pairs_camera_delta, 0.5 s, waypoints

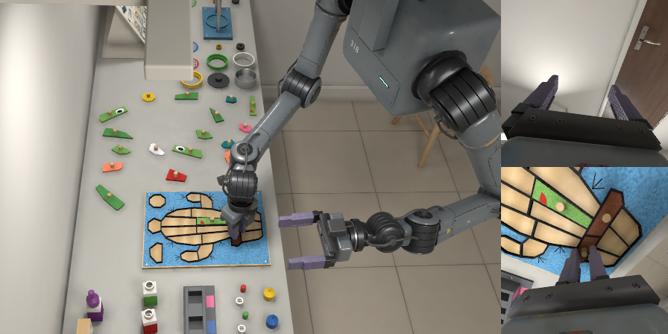R -38 178 1741, -8 65 75, 71 -49 50, 21. L 80 156 1294, -99 9 -14, 16 76 -63, 94. Base. Camera 1470, 8 -65 -75

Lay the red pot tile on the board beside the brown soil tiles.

R: position x=-37 y=-52 z=+1 rotation rx=-1.4 ry=+9.8 rz=+11.4 | L: position x=+0 y=+0 z=+0 | base forward=+0 left=+0 turn_left=+0.0
